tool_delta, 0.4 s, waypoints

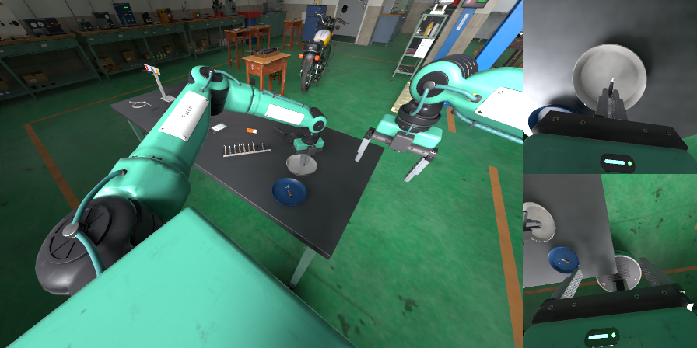R 318 316 333, 0 100 0, 78 0 -62, 110. L 190 528 576, 0 100 1, 98 0 19, 7. Camera 569, 0 72 69, 100 0 0

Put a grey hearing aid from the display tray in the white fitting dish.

R500500500500500500500 L499500517500500500498
